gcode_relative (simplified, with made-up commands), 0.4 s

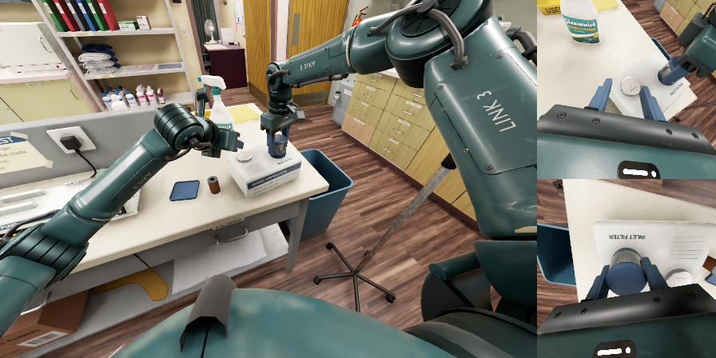R 590 -171 115, 0 0 -100, -53 85 0, 54. L 568 -22 163, 68 -39 -62, -51 -86 -1, 49. Base. Camera 109 -20 437, 71 -17 -68, -24 -97 0

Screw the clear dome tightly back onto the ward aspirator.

T1 G91 G1 X0.2 Y0.3 Z0.0 A0.0 B0.0 C-0.2 S64.6
